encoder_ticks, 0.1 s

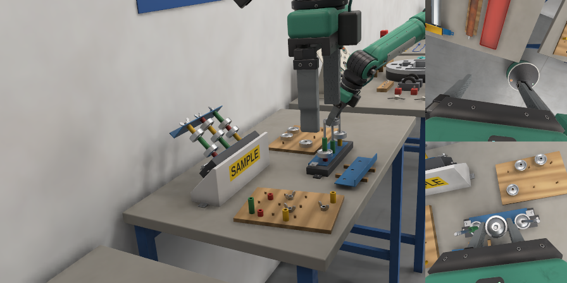R joints 97 66 -115 119 -125 61 72, 575 -347 147, 46 -5 -88, -12 -99 0, 47. L joints 23 110 -5 103 113 -104 11, 392 579 453, 0 0 -100, 0 -100 0, 110. Torso joints 724. Base. Camera 264 1134 611, 43 -84 -32, -90 -43 -10
3148,2797,743,3401,631,2738,2862,47,2315,3303,1987,3218,3334,869,2168,110,724,0,0,2048

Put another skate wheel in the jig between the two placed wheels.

3101,2786,739,3382,585,2709,2887,37,2315,3303,1987,3218,3334,869,2167,110,724,0,0,2048
